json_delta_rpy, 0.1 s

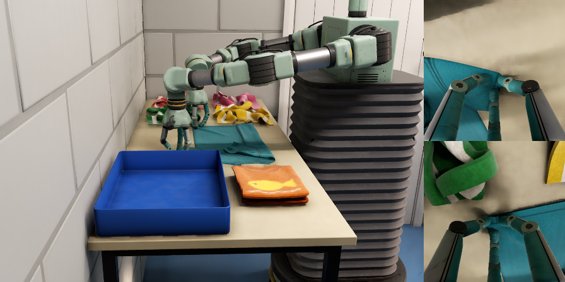R 583 -154 16, 0 0 -100, -76 65 0, 19, tips 0 -17 147, 15 9 146, -16 9 146. L 654 161 16, 0 0 -100, 95 30 0, 18, tips 0 16 147, 15 -9 146, -15 -9 146. Base. Camera 619 1540 506, -6 -95 -31, -100 6 1

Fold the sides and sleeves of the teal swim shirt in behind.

{"right": {"position": {"x": -0.2, "y": 0.4, "z": 0.9}, "grip": 0.08, "thumb": {"thumb_x": 0.0, "thumb_y": 1.3, "thumb_z": -0.1}, "index": {"index_x": -1.0, "index_y": -0.6, "index_z": -0.1}, "middle": {"middle_x": 1.0, "middle_y": -0.6, "middle_z": -0.1}}, "left": {"position": {"x": -0.4, "y": -1.1, "z": -0.1}, "grip": 0.07, "thumb": {"thumb_x": 0.0, "thumb_y": -1.4, "thumb_z": -0.1}, "index": {"index_x": -1.1, "index_y": 0.7, "index_z": -0.1}, "middle": {"middle_x": 1.0, "middle_y": -0.4, "middle_z": -0.1}}}
